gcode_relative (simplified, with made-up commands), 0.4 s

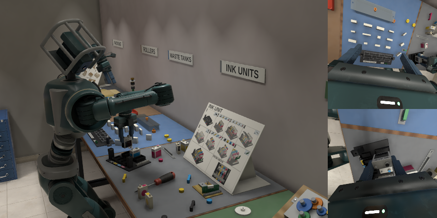R 264 -17 98, 0 1 -100, 94 33 0, 49. L 316 387 319, 33 -16 -93, -2 -99 16, 110. Base. Camera -214 -1623 703, 38 89 -27, 91 -40 -4

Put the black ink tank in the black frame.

T1 G91 G1 X-0.1 Y-0.2 Z-28.9 A0.0 B0.0 C0.0 S36.6
